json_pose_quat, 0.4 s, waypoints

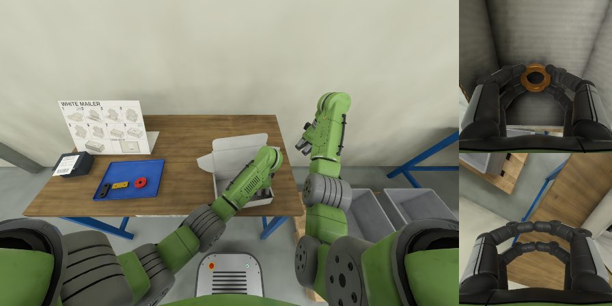R 561 -355 161, 1 0 -100, -55 83 0, 0, tips 18 -8 130, 18 5 130, -18 6 130, -18 -7 130. L 429 -141 29, 0 0 -100, 99 17 0, 28, tips 19 22 145, 18 -22 145, -18 -23 145, -18 23 145. Base. Head 0 52. Camera 109 -1 723, 61 0 -79, 0 -100 0
{"right": {"position": [0.561, -0.355, 0.161], "rotation": [0.003, -0.289, 0.957, 0.000], "gripper": 0.000, "thumb": [0.018, -0.008, 0.130], "index": [0.018, 0.005, 0.130], "middle": [-0.018, 0.006, 0.130], "ring": [-0.018, -0.007, 0.130]}, "left": {"position": [0.429, -0.141, 0.029], "rotation": [0.002, -0.645, -0.764, 0.000], "gripper": 0.028, "thumb": [0.019, 0.022, 0.145], "index": [0.018, -0.022, 0.145], "middle": [-0.018, -0.023, 0.145], "ring": [-0.018, 0.023, 0.145]}, "base": [0.000, 0.000, 0.000], "head": [0.000, 0.907]}

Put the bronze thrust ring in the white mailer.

{"right": {"position": [0.562, -0.356, 0.160], "rotation": [0.003, -0.288, 0.957, 0.001], "thumb": [0.018, -0.007, 0.129], "index": [0.018, 0.002, 0.129], "middle": [-0.018, 0.004, 0.129], "ring": [-0.018, -0.004, 0.128]}, "left": {"position": [0.429, -0.142, 0.019], "rotation": [-0.002, -0.645, -0.764, 0.001], "gripper": 0.014, "thumb": [0.018, -0.001, 0.135], "index": [0.020, 0.011, 0.130], "middle": [-0.016, 0.011, 0.129], "ring": [-0.016, -0.011, 0.129]}}
